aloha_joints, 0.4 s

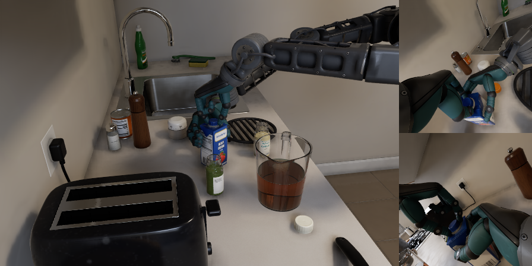R joints 83 3 -110 35 18 29 157, 738 121 92, -15 95 -28, 99 16 1, 62, tips 15 8 125, 21 85 126, 4 85 125, -12 86 122. L joints 99 25 -97 59 97 -54 3, 737 120 137, 0 -1 -100, -86 51 -1, 10, tips 17 -28 124, 15 -63 125, 6 -44 68, -10 -40 60. Torso joints 396. Camera 841 946 525, -7 -89 -45, -99 10 -5
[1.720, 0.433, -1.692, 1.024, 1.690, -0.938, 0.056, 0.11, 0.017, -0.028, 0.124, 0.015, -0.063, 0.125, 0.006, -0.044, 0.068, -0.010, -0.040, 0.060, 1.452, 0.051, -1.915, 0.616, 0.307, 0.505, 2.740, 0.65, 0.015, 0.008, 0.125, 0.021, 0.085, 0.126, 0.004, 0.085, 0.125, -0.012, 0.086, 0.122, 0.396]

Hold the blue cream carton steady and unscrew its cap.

[1.672, 0.390, -1.608, 0.873, 1.878, -1.016, -0.381, 0.00, 0.019, -0.061, 0.110, 0.022, -0.030, 0.109, 0.006, -0.044, 0.064, -0.010, -0.041, 0.057, 1.452, 0.050, -1.916, 0.612, 0.307, 0.508, 2.741, 0.62, 0.015, 0.010, 0.124, 0.021, 0.085, 0.126, 0.004, 0.085, 0.125, -0.012, 0.086, 0.122, 0.396]
